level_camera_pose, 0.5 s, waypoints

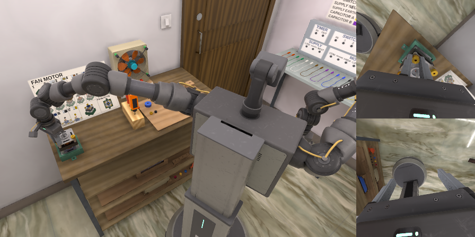R 580 848 727, 0 100 0, 81 0 -58, 110. L -555 817 716, 0 100 0, -88 0 48, 19. Base. Camera 1762, 2 67 74, 100 -2 0
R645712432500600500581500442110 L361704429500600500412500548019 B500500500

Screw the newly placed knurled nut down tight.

L361704429500600501505499600010
